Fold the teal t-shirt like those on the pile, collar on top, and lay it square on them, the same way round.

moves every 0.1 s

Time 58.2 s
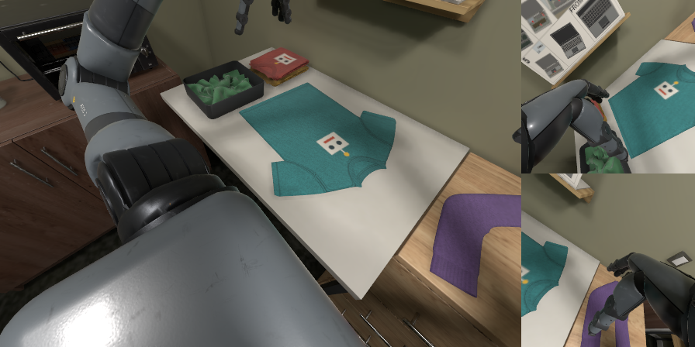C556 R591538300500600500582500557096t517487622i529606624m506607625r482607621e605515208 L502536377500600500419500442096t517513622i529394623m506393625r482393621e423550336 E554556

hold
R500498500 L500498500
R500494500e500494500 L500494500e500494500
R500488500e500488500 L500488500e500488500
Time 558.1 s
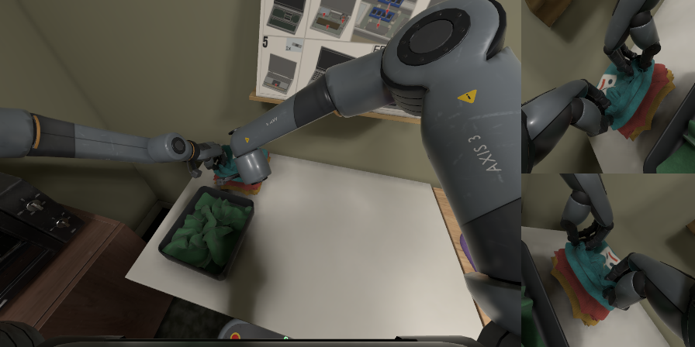C549 R491626362506598516483485597000t517545620i525559624m506557625r487553621e549517308 L461624373501598518435515425001t517454620i525437624m506437624r486441621e398527294 E500549

R501500502
hold
L500501500
hold
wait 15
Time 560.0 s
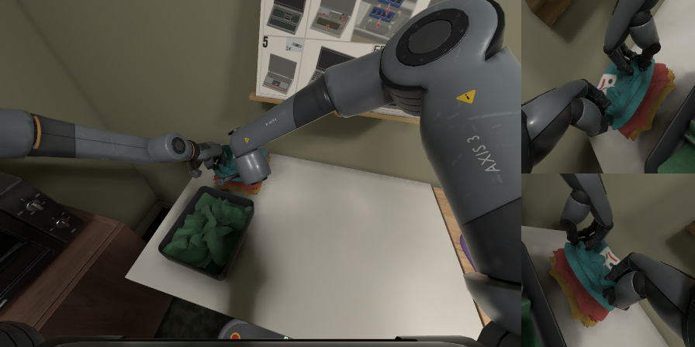C549 R491626362507598517483484597000t517545620i525559624m506557625r487553621e548517308 L461624373501598518436515425001t517454620i525437624m506437624r486441621e398528294 E500549

L501500500501501499500
R500498501502502499500 L501499498502503499500
R499497501503504498500 L499497496503504499500
R499495500504503498500 L499494496504503498500
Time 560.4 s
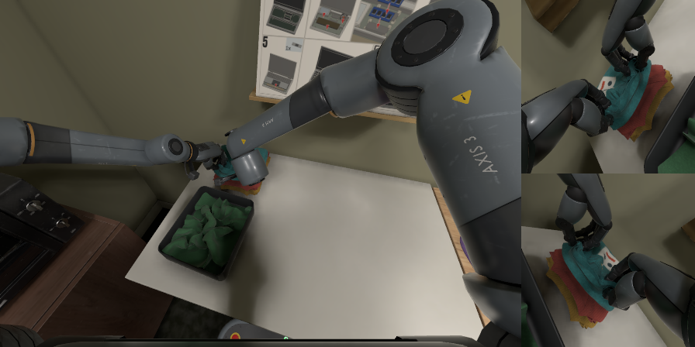C549 R491625362509598519486482597000t517545620i525559624m506557625r487553621e547517308 L461623372503598522433518428001t517454620i525436624m506437624r486441621e395531292 E500549

R499495499505501498500 L499493497505501498500
R499494499506500498500 L500493498505500498500
R500493499506500499500 L500493498506499498500
R500493499506499498500 L500493499506499498500
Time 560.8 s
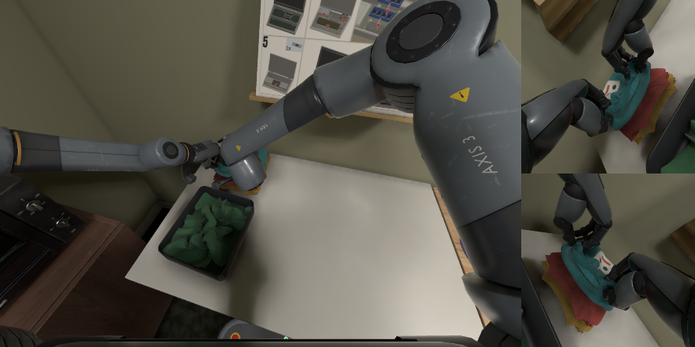C549 R491623362511596527486475596000t517545620i525559624m506557625r487553621e544515307 L461620372506596529434525429001t517454620i525436624m506437624r486441621e391532288 E500549

R499493499506499498500 L500493499506500498500t504477488
R499493499506500498500i498480492 L499492499506500498500m500509496
R500492500507500498500 L499492499507499498500
R501492501507499498500m500488494r500499500 L501492500507499498500i498520493
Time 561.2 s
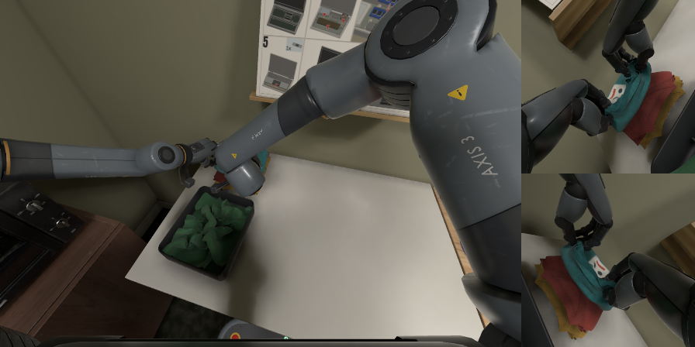C549 R491619363514592537484465592000t516544620i525559625m506557625r487553621e542514306 L460616372508592539436535432001t517453620i525436624m506437624r486441621e388534285 E500549

R501493501506499498500 L501492501506500498500
R501493503506500498500 L501492503506500498500t504477487
R500493503506500498500 L500493503506499498500m500510496r500501500e498502497
R500493503505499498500 L501493503505500498500
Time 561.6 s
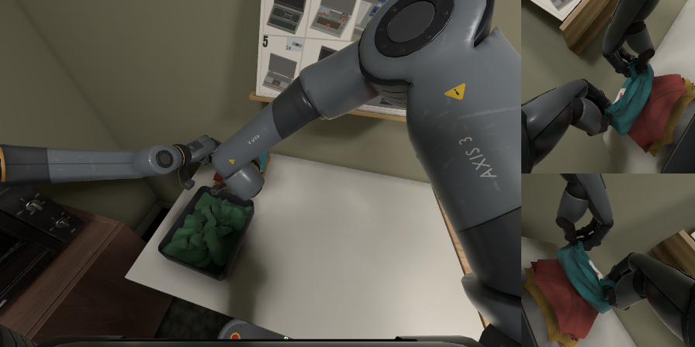C549 R491615364516588545482458589000t516544620i525559625m506557625r487552621e539512305 L461612373511588547437543435000t517453620i525436625m506437624r486441621e386536283 E500549

R501494503505499498500 L501493503505500499500
R502495503505500499500 L501495503504500499500
R501496503504500499500 L501496502503500499500i498521492
L500498501502500500500
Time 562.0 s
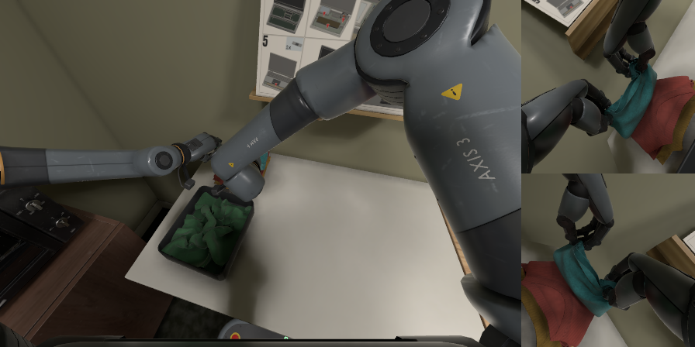C549 R491613366517585551481452586000t516545620i525559625m506557625r487552621e538512304 L461610374512585552438547437000t517453620i525436625m506437624r486442621e385537282 E500549

hold
hold
L500500500
hold
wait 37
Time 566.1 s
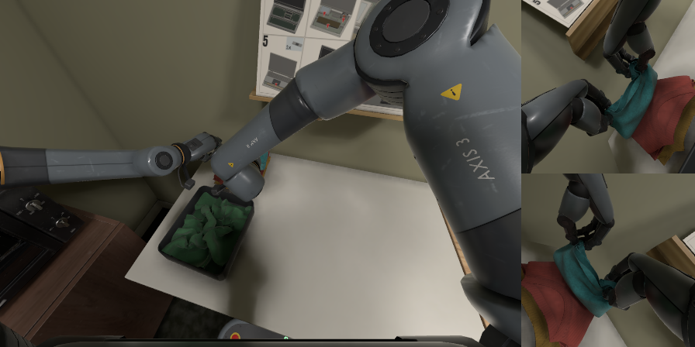C549 R491613366517585551481453586000t516545620i525559625m506557625r487552621e538512304 L461610374512585552438547438000t517453620i525436625m506437624r486442621e385537282 E500549

R500498500502500500500 L500498501502500499500
R500495501503500499500 L500495502504500499500
R500494502504500498500 L500494502505500499500
R501494502505501498500 L501494502505500498500
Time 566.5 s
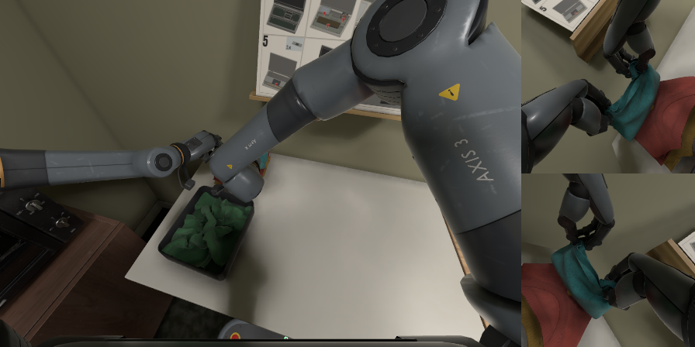C549 R491611367519582555480449584000t516545620i525559625m506557625r487552621e537512304 L461608375513581557438552441000t517453620i525436625m506437624r486442621e385538281 E500549

R501494502506501499500 L501494502505500498500
R501493503507500499500 L500493503506500499500
R501492504507500498500 L500492504507500498500
R500492504507500497500 L501493504507500498500
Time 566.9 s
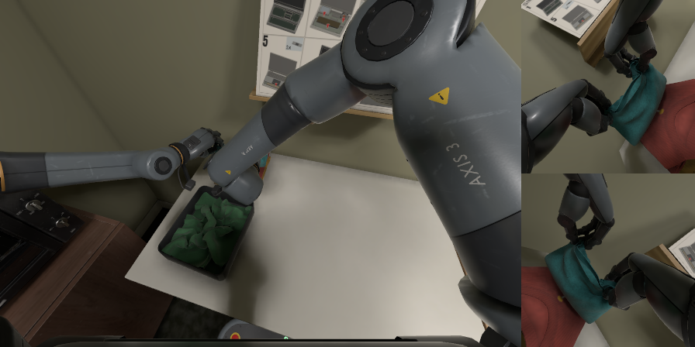C549 R492608368521575562479441578000t516545620i525559625m506557625r487552621e534512303 L461605377516575564440559446000t517453619i525436625m506437624r486442621e384540280 E500549

R500492504507500498500 L501493505507501498500
R501492504507501498500 L501492505508501498500e501500502
R501492505508501498500 L500491506508500498500
R501491505509500497500e496505501 L501491506508500498500
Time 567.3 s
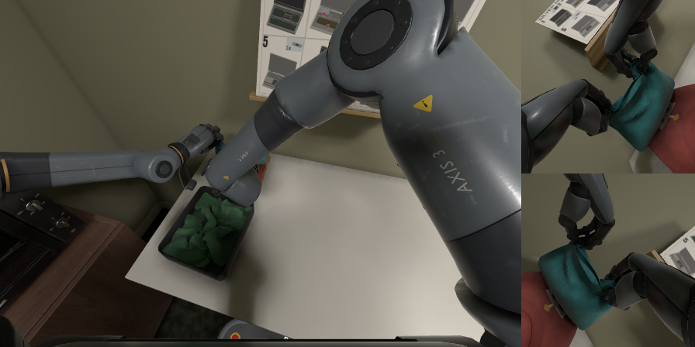C549 R492605370523568569478435572000t516545620i525559625m506557625r487552621e531513302 L462602379518568571442566452000t517453619i525435625m506437624r486442621e384541281 E500549

R501491506509500497500e500507503 L501492506508500498500
R501491506508501497500e500507503 L501491506508500497500
R501492506508501498500 L501491507508501497500
R501492506509500498500 L501492507509501498500
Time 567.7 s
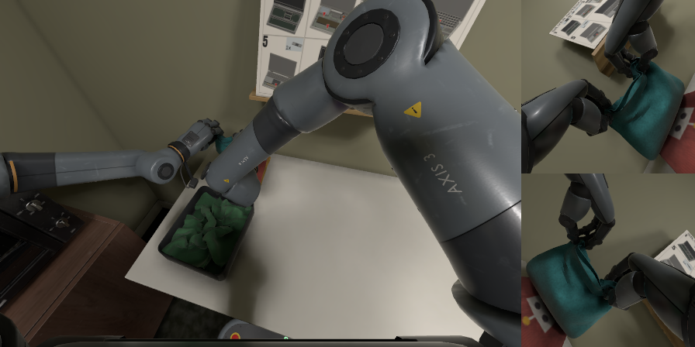C549 R492600373526558577476427564000t516545620i525559625m506557625r487552621e530515303 L462597382521558579444573461000t517452619i525435625m506437624r486442621e385542282 E500549

R501491506509500497500 L501492507509500498500
R501491507509501497500 L501492508509500497500
R501492508509501497500 L502492509509501497500
R502493508509501497500 L502492509509501497500
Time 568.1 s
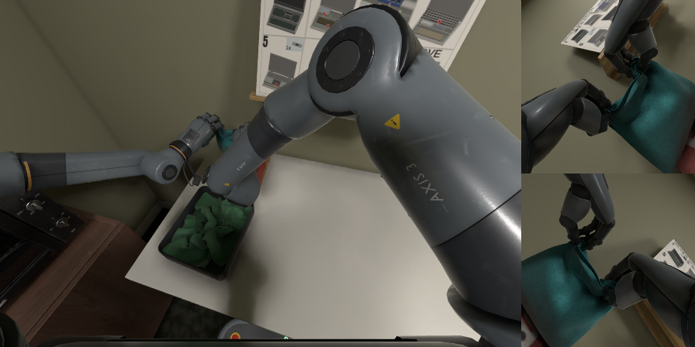C549 R493596377530545584472419552000t516545620i525559625m506557625r487552621e527517303 L463593387524544586447581473000t517452619i525435625m506437624r486442621e387545285 E500549

R502493508509501498500 L502492509508500497500
R502493508508500498500 L501493509508500498500
R502493508508500497500 L502493509508501498500
R501493508508501497500 L502493509508501498500
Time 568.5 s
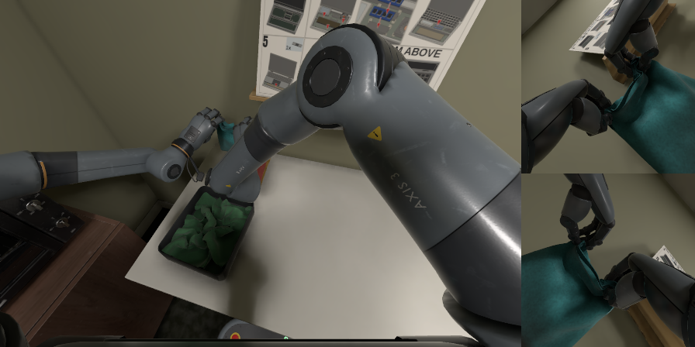C549 R494593381532533589469415542000t516545620i525559625m506557625r487552621e524520303 L464589391527533591450585484000t517452619i525435625m506437624r486442621e389548288 E500549

R501492507507501498500 L501493508507500498500
R501492506507500498500 L501493506506500498500t504478489
R501493505506500498500 L501493505506500498500
R501493504506500498500 L501493505506500498500
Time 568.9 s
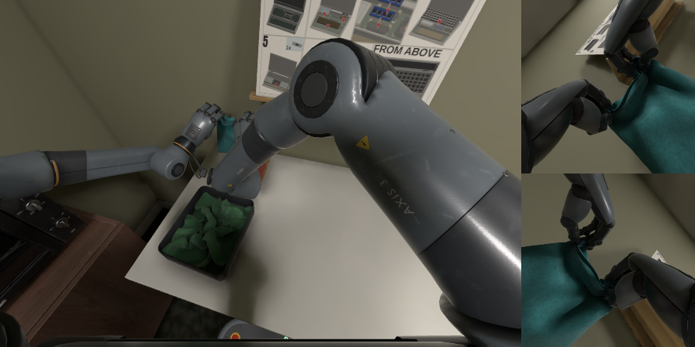C549 R494589384533524591467412535000t516545620i525559625m506557625r487552621e522523303 L464587393527524593452588491000t516451619i525435625m506436625r486442621e391550290 E500549

R501493504505500498500 L501493504505500498500t505478488m500511495r500501500
R501493504504500499500 L500493504504500499500i498523491
R501493503504500499500e503502502 L500493503504500499500
R500495502504500499500e505503503 L501494502504500499500
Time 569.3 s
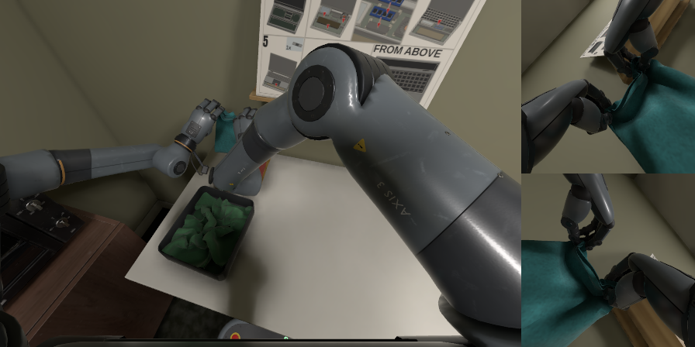C549 R494586385533516593465411528000t516545620i525559625m506557625r487552621e522524303 L464583395528516595455589498000t516451619i525435625m506436625r487443621e393552291 E500549

R501497501e503502502 L501497501
Re502500501
hold
hold
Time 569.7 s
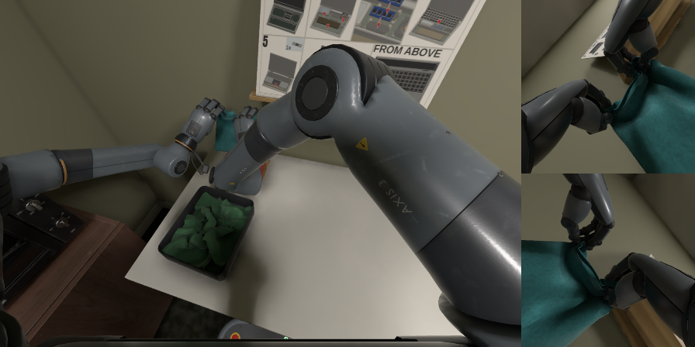C549 R494585386533515593465410527000t516545620i525559625m506557625r487552621e523524304 L464583395528515595455589499000t517450619i525435625m506439623r487443621e393552292 E500549

Lm500509497
hold
hold
Lr500501500
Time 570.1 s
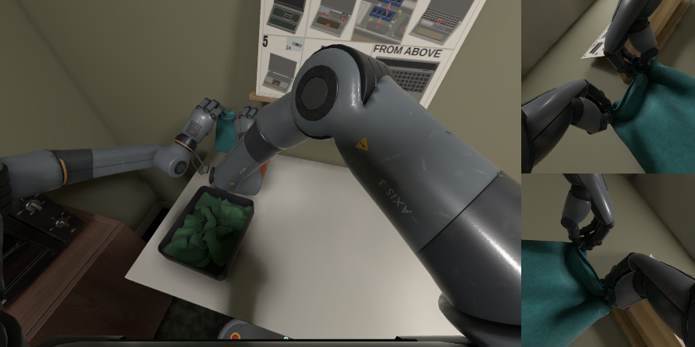C549 R494586386533515593465410527000t516545620i525559625m506557625r487552621e523524304 L464583395528515595455589499000t517450619i525435625m506440624r487443621e393552292 E500549

Li498523491
L500499500
R500500500
hold
hold
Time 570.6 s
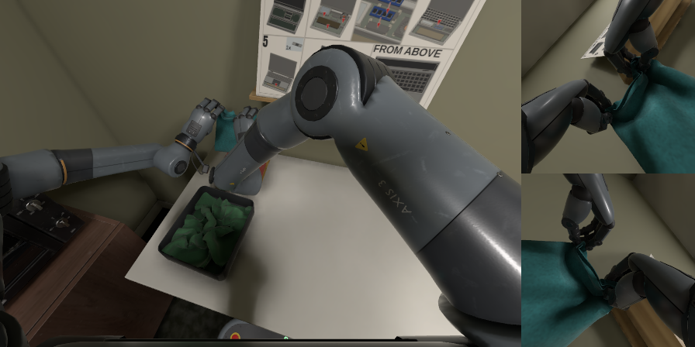C549 R494586386533515593465410527000t516545620i525559625m506557625r487552621e523524304 L464583396528515595455589499000t517450619i525435625m506440624r487444621e393552292 E500549

hold
hold
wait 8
L500500500
L501500502
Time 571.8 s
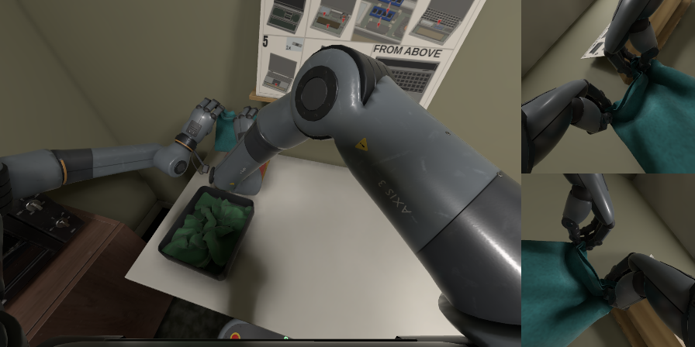C549 R494586386533515593465410527000t516545620i525559625m506557625r487552621e523524304 L464583396528515595455589499000t517450619i525435625m506440624r487444620e393552292 E500549

R501500501 L502500503501500500500
R502500502501500499500 L502500504
R502501504 L503501505501500499500
R502501504501500500500 L504501506
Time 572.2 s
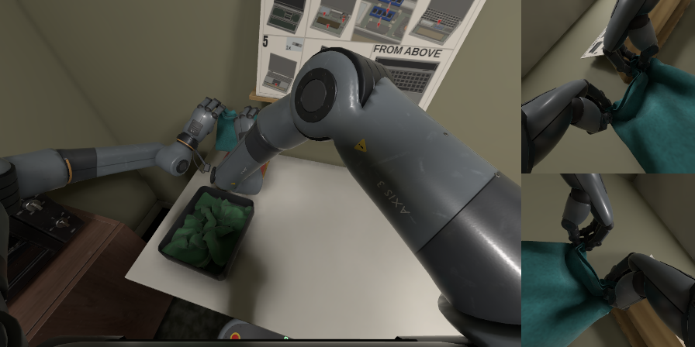C549 R495586387533514593464410526000t516545620i525559625m506557625r487552621e523525304 L465583397528514595456590500000t517450619i525435625m506440624r487444620e395553293 E500549

R503501505502501500500 L503501507501500500500
R503501505 L503500508502500500500
R503501506501500499500 L504500508
R503500507502500499500 L504500508501500500500
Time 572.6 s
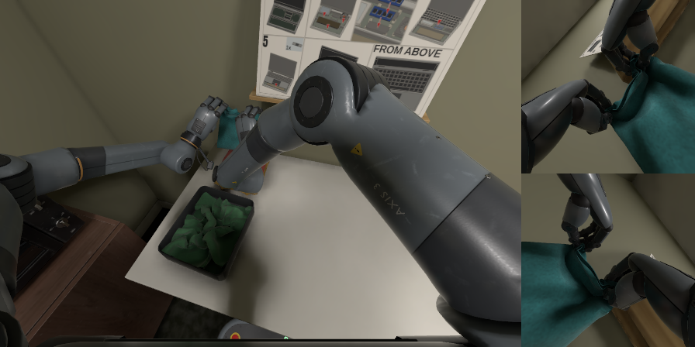C549 R496586389534512593464410525000t516545620i525559625m506557625r487552621e523527304 L467583401528512595456590502000t517450619i525435625m506440624r487444620e398555296 E500549

R504500507 L505500509501501499500
R504500507501500500500 L504500510502501499500
R504500507501500500500 L505501510
R504500507 L505501510
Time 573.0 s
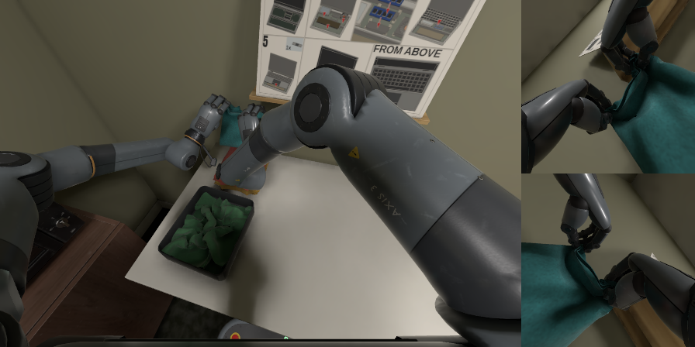C549 R497586392534510593463410523000t516545620i525559625m506557625r487552621e524529305 L468583404529510595457590504000t517450619i525435625m506440624r487444620e402557299 E500549

R504500508501500500500 L505500509
R504500508 L504499509501500500500e510500507
R504500507 L504500509
R504500506501501500500 L504501509
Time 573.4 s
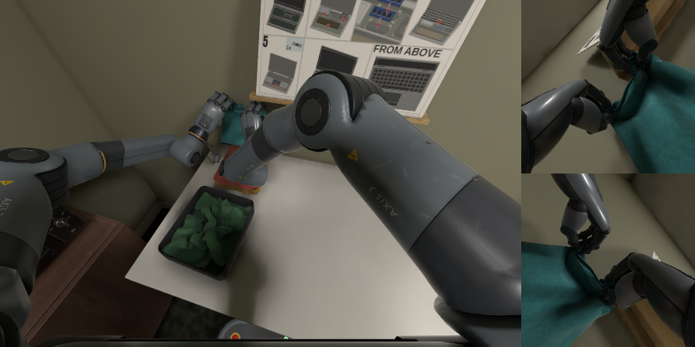C549 R499586396534509593463410522000t516545620i525559625m506557625r487552621e524531306 L471584409530509595457590505000t517450619i525435625m506440624r487444620e406558301 E500549

R503500506 L504500509
R502500506e497503499 L504499508
R502500505 L503499507
R502499504 L503500506
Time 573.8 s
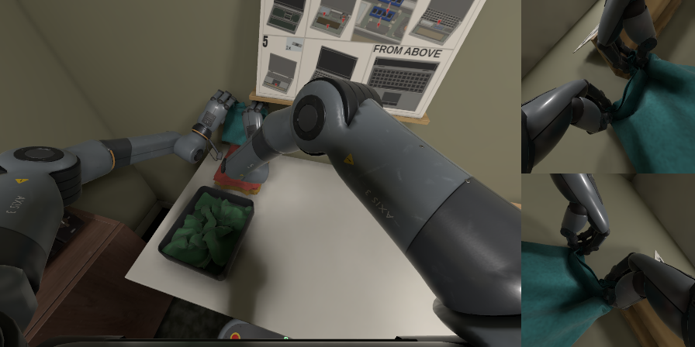C549 R500587399535508593464409522000t516545620i525559625m506557625r487552621e524533306 L473584413530509595457590505000t517450619i525435625m506440624r487444620e410559303 E500549

R502500503 L502500506501500500500
R502500503 L503500505
L502500503
L501500502
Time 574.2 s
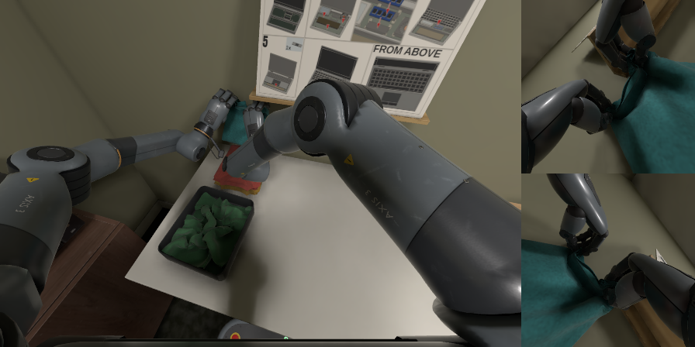C549 R501587400535509593464410522000t516545620i525559625m506557625r487552621e524533306 L473584415530508595457590506000t517450619i525435625m506440624r487444620e412560304 E500549

hold
hold
hold
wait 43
R501500500 L500501500
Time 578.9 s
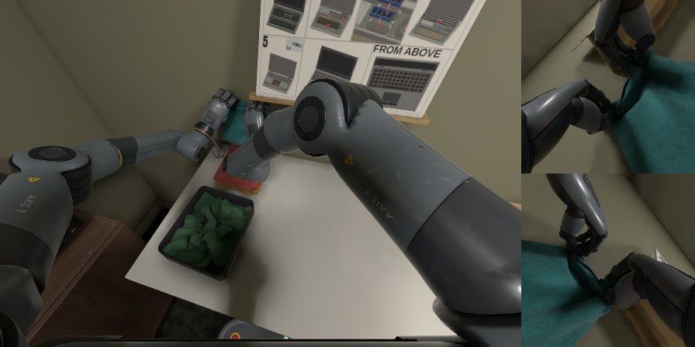C549 R501587400535509593464410522000t516545620i525559625m506557625r487552621e524533306 L474584415530508595457590506000t517450619i525435625m506440624r487444620e413560305 E500549

L500502500
L501503500
L501504500
R501500499 L501505500
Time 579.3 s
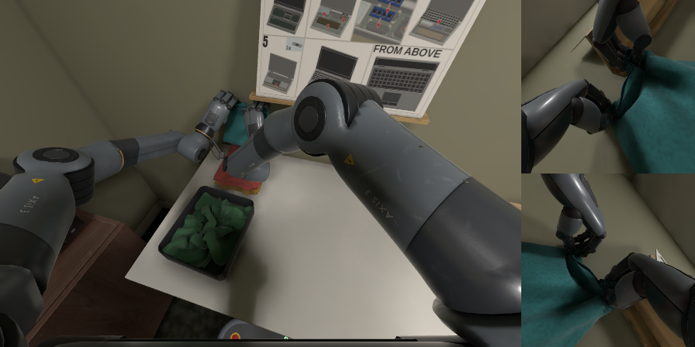C549 R501587400535509593464410522000t516545620i525559625m506557625r487552621e524533306 L474585415530508595457590506000t517450619i525435625m506440624r487444620e413561305 E500549

R501501499 L500506500
L501506500
R501500500 L501506499
R501500500 L501505499
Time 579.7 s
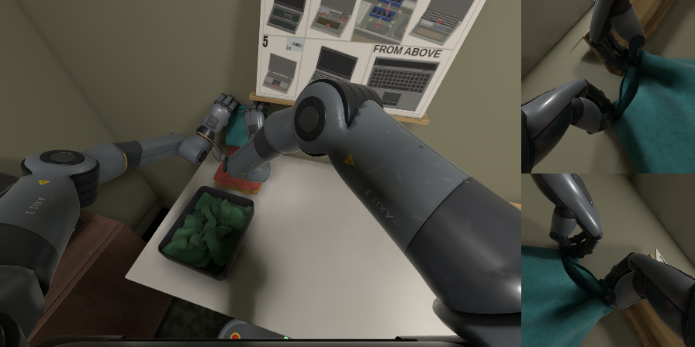C549 R502587400535509593464410522000t516545620i525559625m506557625r487552621e524533306 L474588415530508595457590506000t517450619i525435625m506440624r487444620e414562305 E500549

L500505500
R501500499 L500504500
L500503500
hold
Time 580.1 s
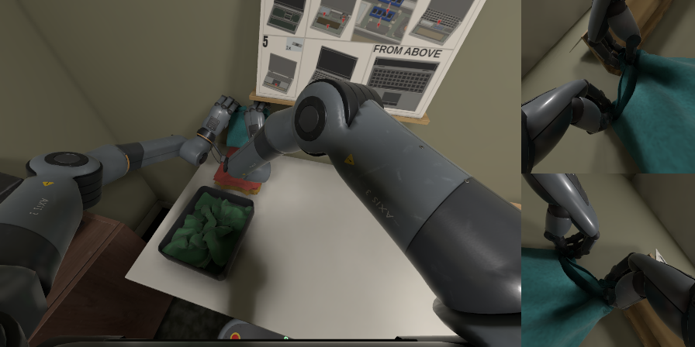C549 R502587399535509593464409522000t516545620i525559625m506557625r487552621e524533306 L474590415530508595457590506000t517450619i525435625m506440624r487444620e415563305 E500549

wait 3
R500501500 L501501500
R500502500 L501502499499500500500
R501503500499500500500 L500502499
R501502500 L499502499499500501500
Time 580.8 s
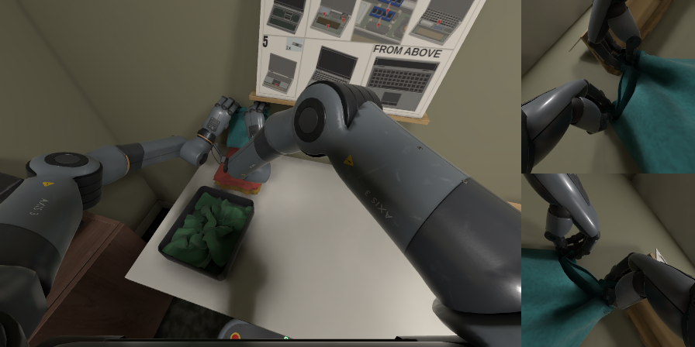C549 R502588400535509593464410523000t516545620i525559625m506557625r487552621e525534306 L474590415530509595457590505000t517450619i525435625m506440624r487444620e415564305 E500549

R500502500499500500500 L500503499499500501500
R500502500498500500500 L500502499
R501503500 L500503499498500500500
R501502500499500501500 L500503499498500501500
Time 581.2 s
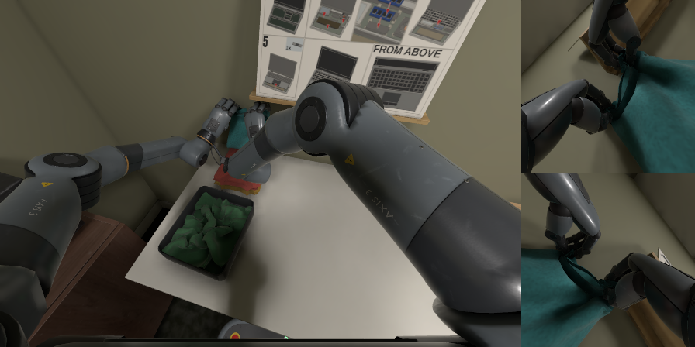C549 R502589400535511593464410524000t516545620i525559625m506557625r487552621e525533306 L474592414530511595457590503000t517450619i525435625m506440624r487444620e414563305 E500549

R501503500498500501500 L500502499498500501500
R500502500498500501500 L500502499498500501500
R500502498498500501500 L500502497498500501500
R500502497497500501500 L499502495498500501500
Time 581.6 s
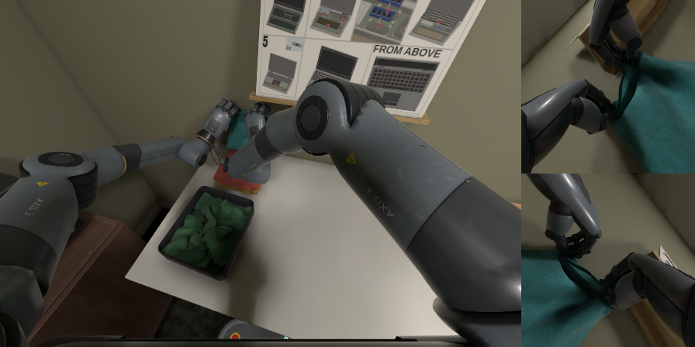C549 R502591399535514593465410527000t516545620i525559625m506557625r487552621e525533306 L474593414529514594455589500000t517450619i525435625m506440624r487444620e413563304 E500549

R499502495497500501500 L498502494497500501500
R498502494497500501500 L497502493496500501500
R498502492497499501500 L497502491496500501500t505478487
R497502491496499501500 L496502490497499501500
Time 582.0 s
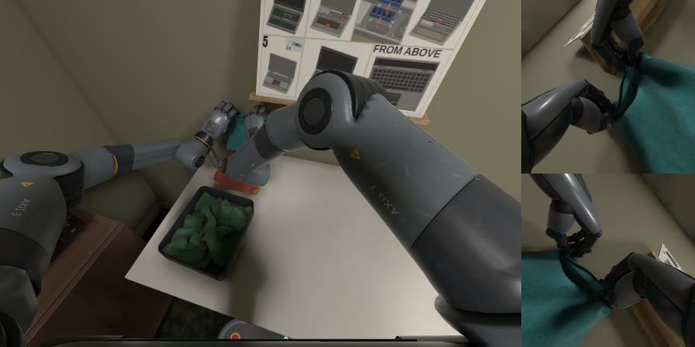C549 R501592397534519592466411531000t516545620i525559625m506557625r487552621e525530306 L473594411529520594454589495000t517450619i525435625m506441624r487444620e409561302 E500549

R497502491496499501500 L497502489496499501500
R497503491496500501500 L497501489496500502500
R498503491496500501500 L496502489496500502500
R498504491495499502500 L496503489496500502500
